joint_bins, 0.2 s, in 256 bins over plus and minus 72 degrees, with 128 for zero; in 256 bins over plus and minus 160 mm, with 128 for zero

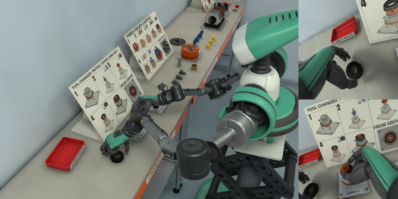R joints 48 4 -60 103 -4 -74 110, 522 171 98, 33 71 -62, 91 -41 1, 9, tips 15 29 124, 15 63 124, 7 44 72, -10 40 64, -21 39 58. L joints 117 75 -122 116 50 -66 83, 514 356 40, 1 0 -100, -87 -50 -1, 66, tips 15 -6 124, 24 -87 126, 7 -87 125, -10 -41 67, -21 -39 60. Torso joints 231. Base. Camera 16 1073 966, 35 -72 -60, -90 -43 0

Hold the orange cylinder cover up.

128 128 128 128 128 128 128 0 128 129 128 128 126 128 128 128 126 128 128 126 128 128 127 132 130 133 130 134 122 122 177 128 128 128 128 128 128 128 128 128 128 128 128 128 128 128 128 128 128 128
